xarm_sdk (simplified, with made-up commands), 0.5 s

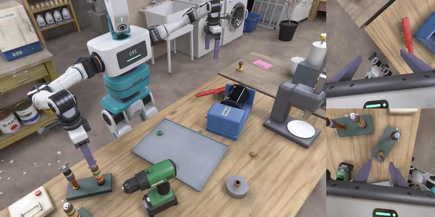R 477 -516 199, 1 0 -100, -98 22 -1, 55. L 388 398 230, 0 0 -100, 83 -56 0, 128. Base. Camera 1075 -649 832, -58 51 -64, 71 70 -9
right.set_servo_cartesian([477.2, -515.9, 198.7, -179.2, 0.0, -102.7])
right.set_gripper_position(368)
left.set_servo_cartesian([387.7, 398.4, 230.0, 180.0, 0.0, 56.1])
left.set_gripper_position(850)
base.move(0.0, 0.0, 0.0)

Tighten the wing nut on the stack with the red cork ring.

right.set_servo_cartesian([443.9, -494.2, 270.5, -166.1, -4.8, -103.1])
left.set_servo_cartesian([387.2, 398.6, 230.1, 179.9, 0.0, 56.1])
base.move(-0.1, 0.0, 0.0)
